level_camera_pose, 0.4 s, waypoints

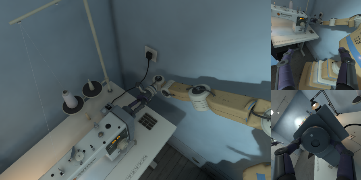R -59 736 395, -66 0 -75, -51 74 45, 74, tips 0 -46 146, 0 44 146. L 105 576 -218, -1 41 91, 88 -43 20, 126, tips 0 75 146, 0 -74 147. Camera 920, -3 81 58, 100 4 0
R485684349434500425449574545074t500500500i500500500 L526644196499541591588457520126t500500500i500500500

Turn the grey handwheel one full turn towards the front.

R485684349434500425432543559059t500524497i500459489
